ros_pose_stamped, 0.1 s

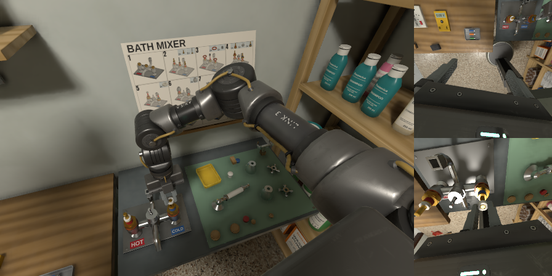R 478 -79 164, -20 1 -98, -5 -100 0, 21. L 400 271 531, 0 0 -100, -39 -92 0, 110. Base. Head -27 43. Camera 124 -38 767, 65 -33 -69, -46 -89 0
right_pose: {position: {x: 0.4781, y: -0.0793, z: 0.1635}, orientation: {x: -0.995, y: 0.026, z: 0.099, w: 0.002}}
right_gripper: {position: 0.0205}
left_pose: {position: {x: 0.4000, y: 0.2708, z: 0.5311}, orientation: {x: 0.980, y: -0.200, z: 0.000, w: 0.001}}
left_gripper: {position: 0.1100}
base: {forward: 0.0000, left: 0.0000, turn_left: 0.000}
head: {pan: -0.476, tilt: 0.757}

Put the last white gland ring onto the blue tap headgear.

right_pose: {position: {x: 0.4782, y: -0.0793, z: 0.1584}, orientation: {x: -0.995, y: 0.027, z: 0.099, w: 0.002}}
right_gripper: {position: 0.0127}
left_pose: {position: {x: 0.3998, y: 0.2707, z: 0.5312}, orientation: {x: 0.980, y: -0.200, z: 0.000, w: 0.001}}
base: {forward: 0.0002, left: 0.0000, turn_left: 0.000}
head: {pan: -0.474, tilt: 0.758}
